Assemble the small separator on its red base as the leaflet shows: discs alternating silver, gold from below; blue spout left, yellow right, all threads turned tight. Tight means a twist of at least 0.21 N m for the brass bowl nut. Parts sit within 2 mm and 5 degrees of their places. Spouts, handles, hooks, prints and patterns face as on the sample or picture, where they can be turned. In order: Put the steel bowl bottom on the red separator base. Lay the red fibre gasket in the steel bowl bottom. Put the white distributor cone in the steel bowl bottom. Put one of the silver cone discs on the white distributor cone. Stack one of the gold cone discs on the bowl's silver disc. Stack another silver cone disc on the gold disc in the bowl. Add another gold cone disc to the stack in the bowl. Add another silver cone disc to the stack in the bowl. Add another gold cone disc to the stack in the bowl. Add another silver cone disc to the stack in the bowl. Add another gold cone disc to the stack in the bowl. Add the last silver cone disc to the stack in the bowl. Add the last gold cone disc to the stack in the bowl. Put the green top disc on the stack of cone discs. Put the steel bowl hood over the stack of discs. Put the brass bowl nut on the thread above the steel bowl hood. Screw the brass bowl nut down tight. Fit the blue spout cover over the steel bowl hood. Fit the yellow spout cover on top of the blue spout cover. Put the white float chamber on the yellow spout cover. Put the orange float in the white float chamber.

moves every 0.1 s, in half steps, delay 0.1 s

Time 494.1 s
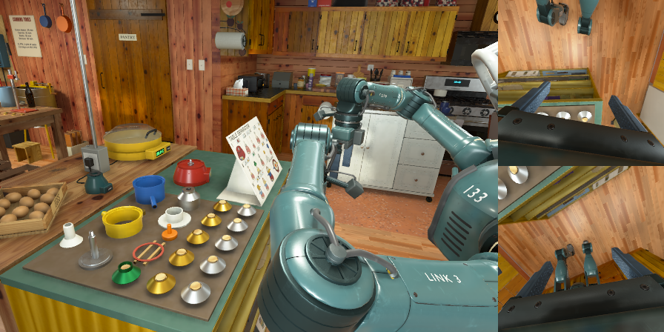C521 R564578440500600500553500585110e626535481 L527593375499600500448499415110e516551302

hold
R500496500 L500496500
R500484500e500484500 L500484500e500484500
R500466500e500466500 L500466500e500466500
R500452500e500454500 L500452500e500454500
R500444500e499452499 L500446500e501452501
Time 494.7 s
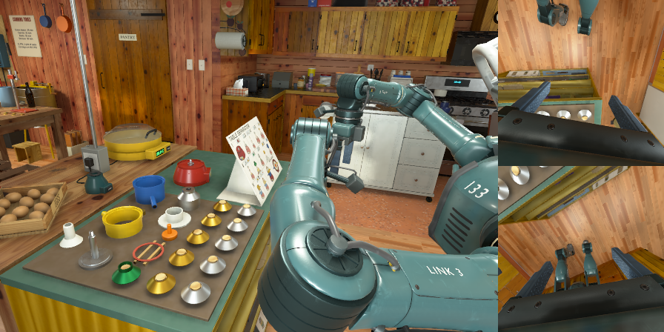C521 R564574440500600500553500585110e626532481 L527589375500600500448499415110e516548302

R500450500e499454499 L500450500e500454500
R500456500e500454500 L500454500e500454500
R500456500e500454500 L500456500e500454500
R500452500e500454500 L500454500e500454500
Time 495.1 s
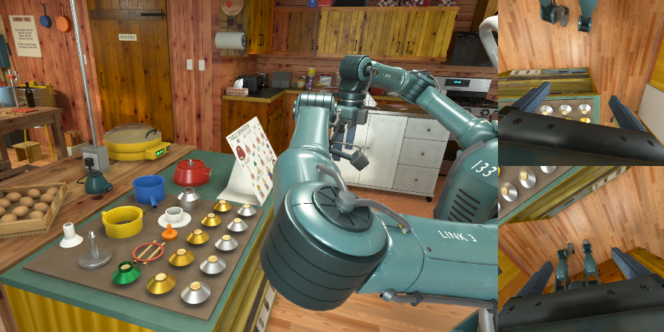C521 R564564440500600500553500585110e626522481 L527579375499600500448499415110e516538302

R500454500e500454500 L500454500e500454500
R500460500e500456500 L500458500e500456500
R500472500e500462503 L500470500e499462499
R500486500e500478503
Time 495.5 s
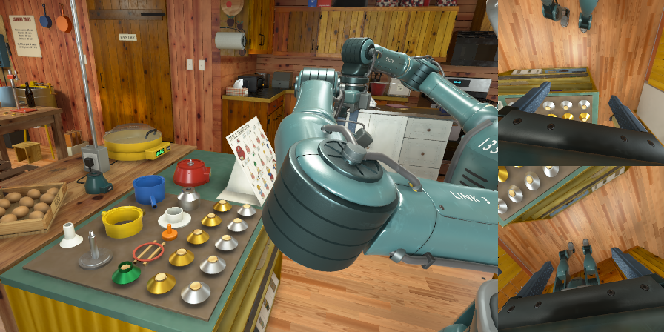C521 R564554440500600500553500585110e626512481 L527569375499600500448499415110e516528302

hold
hold
hold
hold
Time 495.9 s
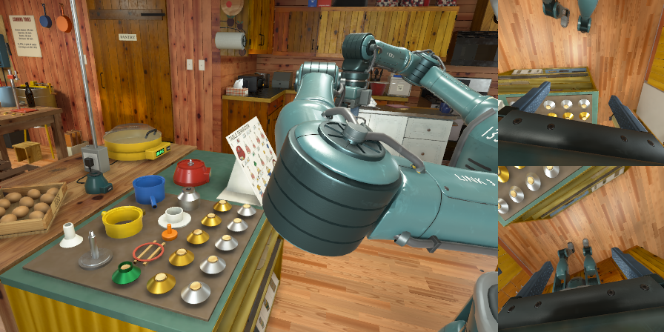C521 R564553440500600500553500585110e626510481 L527568375500600500448499415110e516526302

hold
B503500495
B510500486
B519500475
B527501464
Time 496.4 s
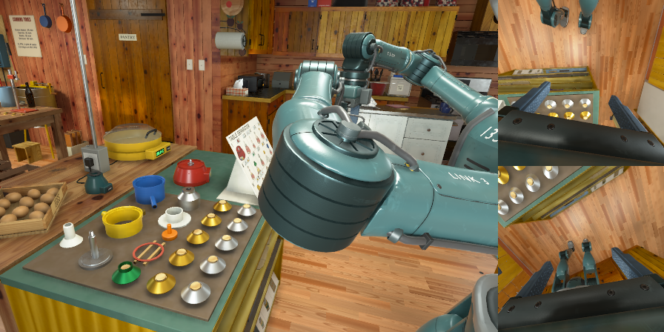C521 R565552442500600500554500584110e626510482 L527567377499600500446500416110e513526304

B534501454
B541500444
B547499436
B552499430
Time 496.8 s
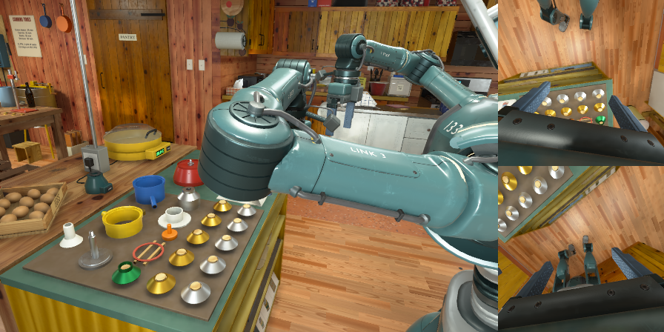C521 R564552457500600500564500577110e630510489 L518567397499600500436500423110e496526327

B555498425
B558498421
B559498418
B560498417
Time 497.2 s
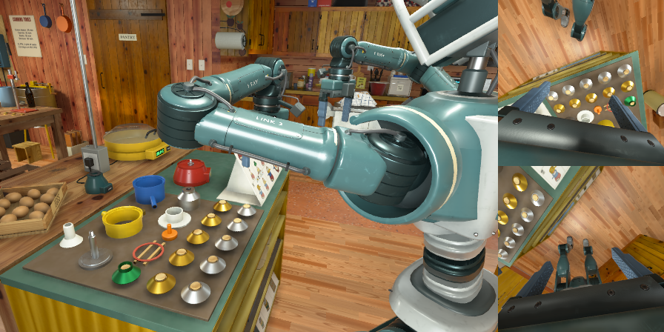C521 R568552482500600500579500561110e640510499 L510567434500600500421500438110e474526369

B560498418
B558498421
B555498424
B551499429
